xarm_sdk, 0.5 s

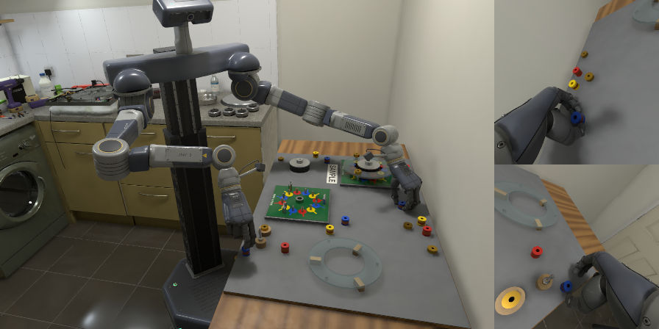R 552 -63 69, 0 -1 -100, 99 -17 0, 43, tips 15 18 124, 23 76 125, 6 76 125, -10 40 66, -21 39 60. L 634 485 27, 0 -1 -100, -100 0 0, 22, tips 16 -31 123, 23 -67 125, 6 -69 124, -10 -40 64, -22 -39 58. Base. Camera 1269 -397 707, -80 40 -45, 47 88 -6
right.set_servo_cartesian([551.8, -63.5, 69.1, 179.9, 0.4, 80.3])
right.set_gripper_position(383)
right.move_thumb(15.0, 17.8, 124.0)
right.move_index(23.3, 75.7, 124.9)
right.move_middle(6.0, 76.4, 124.9)
right.move_ring(-9.6, 40.1, 66.2)
right.move_little(-21.2, 39.3, 59.7)
left.set_servo_cartesian([634.4, 484.5, 26.8, 179.8, -0.4, -90.1])
left.set_gripper_position(196)
left.move_thumb(15.7, -30.9, 122.5)
left.move_index(22.8, -67.5, 124.6)
left.move_middle(5.8, -68.6, 124.1)
left.move_ring(-9.9, -40.2, 64.5)
left.move_little(-21.6, -39.3, 58.4)
base.move(0.0, 0.0, 0.0)

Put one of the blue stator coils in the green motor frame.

right.set_servo_cartesian([551.6, -63.8, 69.1, 179.9, 0.4, 80.3])
right.set_gripper_position(385)
right.move_thumb(15.1, 17.5, 124.0)
right.move_index(23.3, 75.9, 124.9)
right.move_middle(5.9, 76.6, 124.9)
right.move_ring(-9.6, 40.1, 65.5)
right.move_little(-20.8, 38.7, 59.1)
left.set_servo_cartesian([634.5, 484.5, 23.6, 179.9, -0.3, -90.1])
left.set_gripper_position(317)
left.move_thumb(15.0, -23.8, 124.1)
left.move_index(23.7, -70.4, 125.4)
left.move_middle(6.3, -69.8, 125.2)
left.move_ring(-9.9, -40.2, 65.9)
left.move_little(-21.3, -39.6, 59.0)
base.move(0.0, -0.1, 0.0)
